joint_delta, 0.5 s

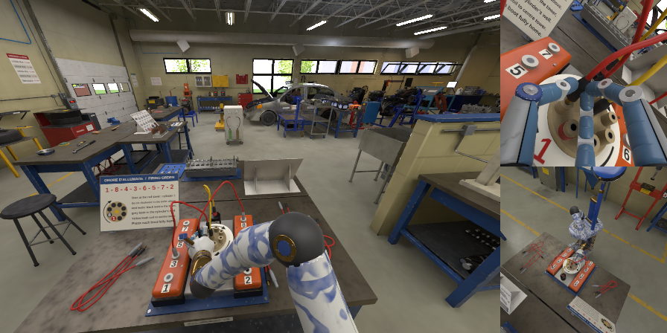R joints -32 40 37 116 37 -61 48, 454 496 187, 80 53 -27, 57 -82 8, 7, tips 0 -16 145, 7 7 143, -4 7 142. Torso joints 558. Base. Camera 28 174 752, 86 22 -46, 25 -97 0

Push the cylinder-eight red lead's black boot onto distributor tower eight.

R499504499505497494504502t500521488i479485483m519484483 B500500500
